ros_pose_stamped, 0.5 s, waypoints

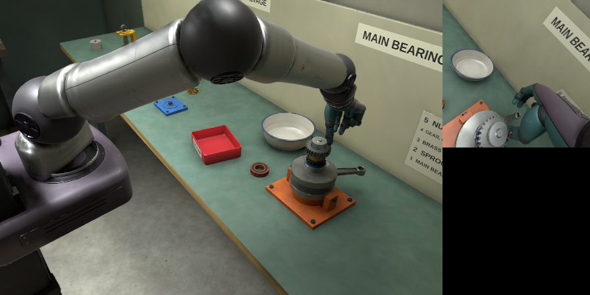R 636 -213 192, 0 0 -100, 98 19 0, 43, tips 10 17 124, 24 75 125, 6 75 125, -10 40 66, -22 39 60. Base. Camera -71 -602 692, 53 62 -58, 75 -66 -1
pose: {position: {x: 0.6362, y: -0.2131, z: 0.1923}, orientation: {x: 0.637, y: 0.771, z: 0.000, w: 0.001}}
gripper: {position: 0.0433}
thumb: {thumb_x: 0.0105, thumb_y: 0.0167, thumb_z: 0.1241}
index: {index_x: 0.0237, index_y: 0.0748, index_z: 0.1250}
middle: {middle_x: 0.0064, middle_y: 0.0752, middle_z: 0.1250}
ring: {ring_x: -0.0101, ring_y: 0.0403, ring_z: 0.0659}
little: {little_x: -0.0216, little_y: 0.0389, little_z: 0.0596}
base: {forward: 0.0000, left: 0.0000, turn_left: 0.000}

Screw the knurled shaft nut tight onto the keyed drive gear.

pose: {position: {x: 0.6168, y: -0.2172, z: 0.1910}, orientation: {x: 0.637, y: 0.771, z: 0.001, w: 0.001}}
gripper: {position: 0.0476}
thumb: {thumb_x: 0.0173, thumb_y: 0.0130, thumb_z: 0.1250}
index: {index_x: 0.0237, index_y: 0.0745, index_z: 0.1251}
middle: {middle_x: 0.0064, middle_y: 0.0745, middle_z: 0.1249}
ring: {ring_x: -0.0102, ring_y: 0.0405, ring_z: 0.0659}
little: {little_x: -0.0214, little_y: 0.0389, little_z: 0.0597}
